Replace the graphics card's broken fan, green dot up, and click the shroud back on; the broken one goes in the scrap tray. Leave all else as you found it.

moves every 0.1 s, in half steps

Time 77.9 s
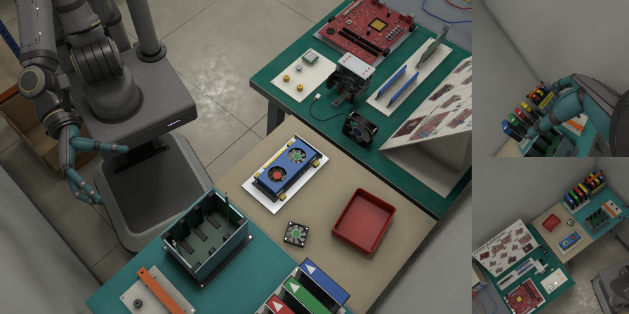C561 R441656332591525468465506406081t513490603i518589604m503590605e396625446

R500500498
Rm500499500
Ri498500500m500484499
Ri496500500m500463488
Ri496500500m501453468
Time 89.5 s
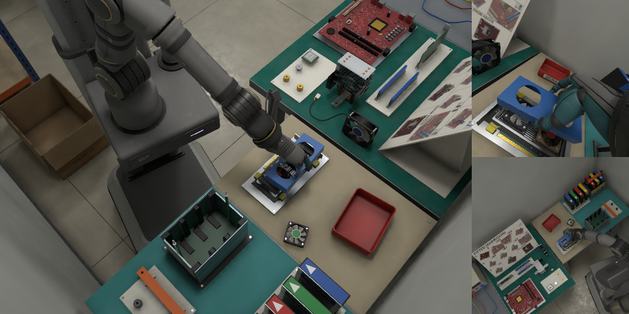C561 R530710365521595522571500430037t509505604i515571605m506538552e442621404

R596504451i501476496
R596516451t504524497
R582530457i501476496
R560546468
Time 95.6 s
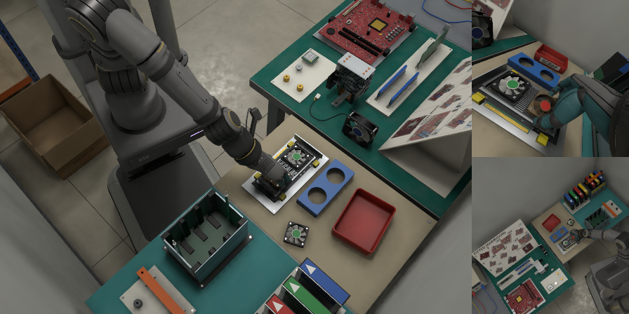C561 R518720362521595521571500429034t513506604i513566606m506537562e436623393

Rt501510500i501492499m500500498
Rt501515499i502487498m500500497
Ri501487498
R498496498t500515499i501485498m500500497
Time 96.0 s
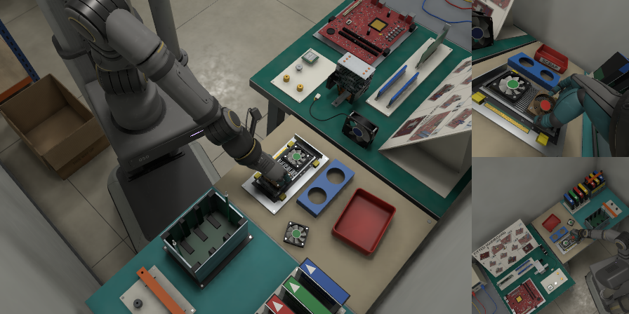C561 R518720362521595521571500429031t513508604i513566605m506537560e436623393

R500490498m500500497
R500480498
R500468498m500500497
R509458493
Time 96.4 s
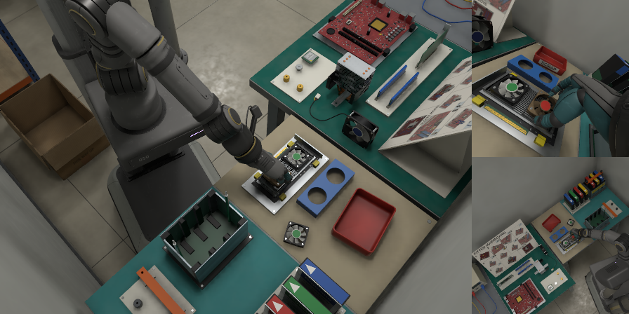C561 R518717362521595521571500429031t512508605i513565605m506537556e436622396

R523456486500498500500
R545462475500496500500t501515498m500500498
R566474461500494500500
R586488448500492500500
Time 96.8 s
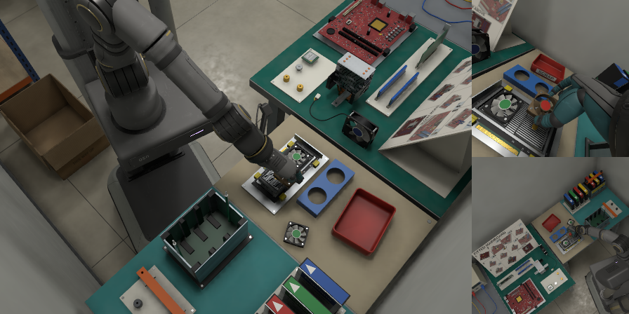C561 R525712358521595522573500431031t512508604i513566605m506537554e439622398

R602500438500490500500i501486498m500501499
R613506432500490500500
R617510431498488500500
R617510431498488500500
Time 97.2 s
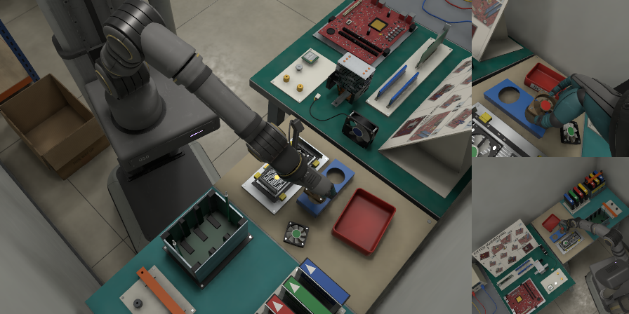C561 R542712348519595523577501436031t512509604i512566605m506538553e451629388

R617510431498488500500
R613510434498490498500
R604508439500492498500
R586506448500494498500
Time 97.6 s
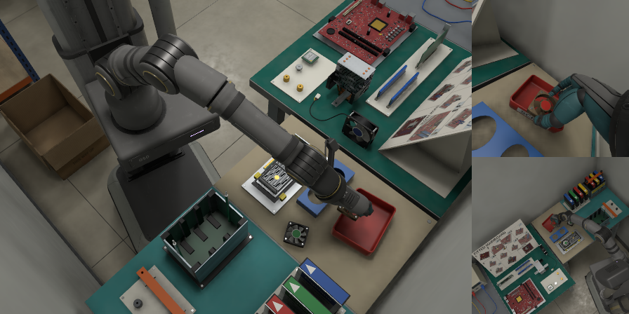C561 R560714338517595524580501440031t512509604i512566605m506538553e465643380

R564504460500494498500
R541504475
R521502485
hold
